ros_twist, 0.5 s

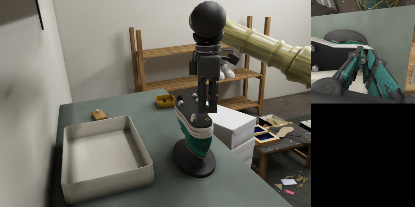R 513 -41 228, 0 -1 -100, 1 100 -1, 12. Base. Camera 581 648 517, 10 -92 -37, -99 -8 -7

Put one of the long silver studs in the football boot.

twist: {linear: {x: -0.001, y: 0.000, z: -0.024}, angular: {x: 0.00, y: 0.00, z: 0.00}}
gripper: {position: 0.009}
cmd_vel: {linear: {x: 0.000, y: 0.000}, angular: {z: 0.000}}
